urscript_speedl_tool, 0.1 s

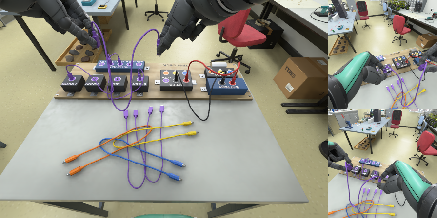R -4 147 294, -55 83 4, 5 -1 100, 2, tips 15 34 124, 16 58 126, 7 45 63, -10 43 56, -22 42 51. L -151 143 315, 55 84 2, 2 1 -100, 2, tips 14 -34 125, 16 -59 126, 7 -45 63, -11 -43 57, -22 -42 51. Base. Head 0 40. Camera 399, 0 77 64, 100 0 0

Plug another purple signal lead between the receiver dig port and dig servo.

speedl(in_tool([0.058, 0.064, 0.050, 0.00, 0.00, 0.00]), a=5) # right
rq_move(255) # right
set_thumb([0.000, 0.000, 0.000]) # right
set_index([0.000, 0.000, 0.000]) # right
set_middle([0.000, 0.000, 0.000]) # right
set_ring([0.000, 0.000, 0.000]) # right
set_little([0.000, 0.000, 0.000]) # right
speedl(in_tool([-0.054, -0.109, -0.019, 0.00, 0.00, 0.00]), a=5) # left
rq_move(255) # left
set_thumb([0.000, 0.000, 0.000]) # left
set_index([0.000, 0.000, 0.000]) # left
set_middle([0.000, 0.000, 0.000]) # left
set_ring([0.000, 0.000, 0.000]) # left
set_little([0.000, 0.000, 0.000]) # left
set_base([0.000, 0.000, 0.00])
set_head([0.00, 0.00])
